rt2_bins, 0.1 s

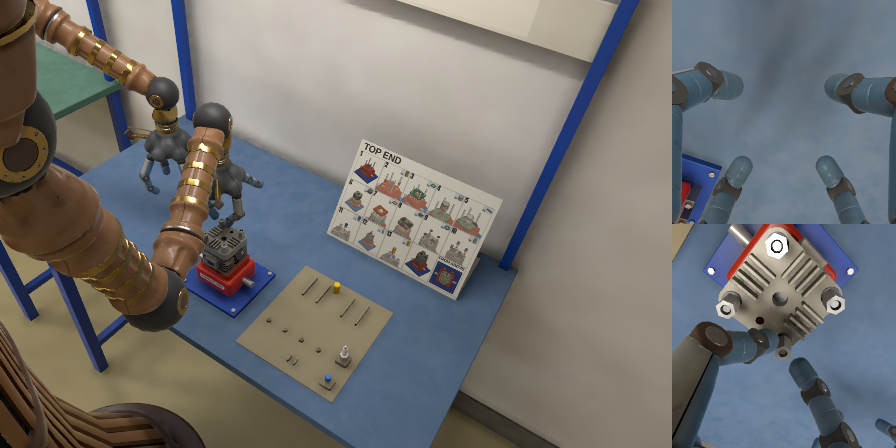R 498 126 189, 0 1 -100, -29 96 1, 22, tips 0 -21 179, 145 0 158, 0 21 179, -145 0 159. L 499 396 115, 0 0 -100, -1 100 0, 101, tips 0 60 179, 61 0 179, 0 -60 179, -60 0 179. Base. Camera 73 -745 1108, 49 52 -69, 78 -62 9

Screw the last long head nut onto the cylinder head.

0 128 128 128 128 128 165 226 128 128 128 128 128 128 128 128 128 128 128 128 128 128 128 128 128 128 123 128 128 128 128 128 128 128 128 128 128 128 128 128 128 128
